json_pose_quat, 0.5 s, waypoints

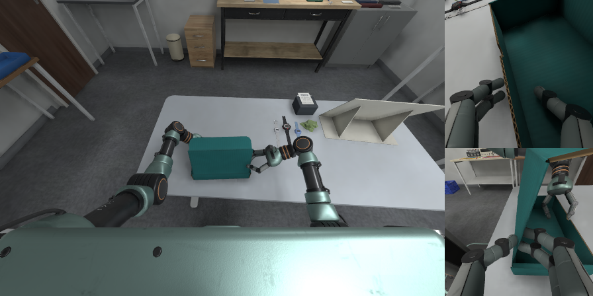R 422 -119 133, -8 88 -48, 100 9 -1, 0, tips 0 -9 141, 12 11 144, -12 5 141. L 562 63 26, -2 -68 -73, -94 27 -23, 46, tips 0 33 145, 12 -31 147, -12 -30 147. Base. Head 0 57. Camera 119 -2 741, 54 0 -84, 0 -100 0
{"right": {"position": [0.422, -0.119, 0.133], "rotation": [0.380, -0.580, -0.633, -0.343], "gripper": 0.000, "thumb": [0.000, -0.009, 0.141], "index": [0.012, 0.011, 0.144], "middle": [-0.012, 0.005, 0.141]}, "left": {"position": [0.562, 0.063, 0.026], "rotation": [0.216, 0.527, -0.767, 0.296], "gripper": 0.046, "thumb": [0.000, 0.033, 0.145], "index": [0.012, -0.031, 0.147], "middle": [-0.012, -0.030, 0.147]}, "base": [0.000, 0.000, 0.000], "head": [-0.001, 1.001]}

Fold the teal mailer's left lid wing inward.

{"right": {"position": [0.414, -0.114, 0.133], "rotation": [0.381, -0.578, -0.633, -0.346], "thumb": [0.000, 0.007, 0.134], "index": [0.012, -0.002, 0.139], "middle": [-0.012, -0.006, 0.137]}, "left": {"position": [0.559, 0.061, 0.016], "rotation": [0.214, 0.527, -0.766, 0.300], "gripper": 0.053, "thumb": [0.000, 0.039, 0.147], "index": [0.012, -0.030, 0.147]}}
